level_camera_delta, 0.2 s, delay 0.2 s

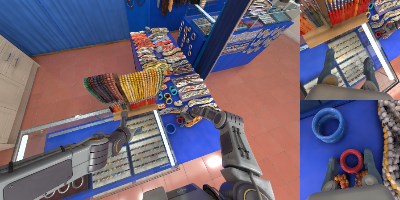R 241 804 217, -56 81 -17, -29 0 96, 66. L -89 513 106, 23 84 49, 91 0 -42, 72. Base. Head -15 63. Camera 819, 0 89 45, 100 0 0

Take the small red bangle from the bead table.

R500501501500500500477 L500500500 B500500500
